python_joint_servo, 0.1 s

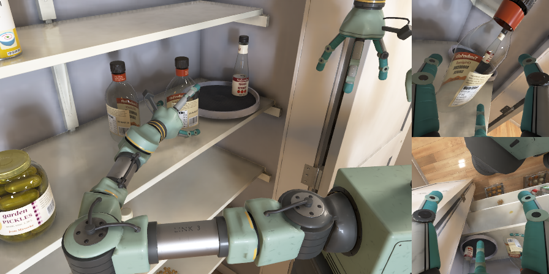R joints 149 5 -93 72 -85 138 113, 314 32 261, 0 0 -100, 0 100 0, 142, tips 0 -82 147, 71 41 147, -71 41 147. L joints 96 98 -89 115 -34 17 -91, 501 414 96, 87 -50 -3, -22 -43 88, 142, tips 0 82 146, 71 -41 146, -71 -41 146. Torso joints 470. Camera -354 451 509, 85 -10 -51, -11 -99 2
right.servo_j([2.603, 0.080, -1.619, 1.255, -1.489, 2.408, 1.973])
right.gripper.move(0.142)
right.move_thumb(0.000, -0.082, 0.147)
right.move_index(0.071, 0.041, 0.147)
right.move_middle(-0.071, 0.041, 0.147)
left.servo_j([1.679, 1.708, -1.560, 2.009, -0.598, 0.301, -1.581])
left.gripper.move(0.142)
left.move_thumb(0.000, 0.082, 0.146)
left.move_index(0.071, -0.041, 0.146)
left.move_middle(-0.071, -0.041, 0.146)
torso.move(0.470)

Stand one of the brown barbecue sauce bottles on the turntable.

right.servo_j([2.605, 0.082, -1.616, 1.259, -1.487, 2.408, 1.978])
left.servo_j([1.779, 1.630, -1.683, 1.930, -0.387, 0.336, -1.840])
left.move_middle(-0.071, -0.041, 0.147)
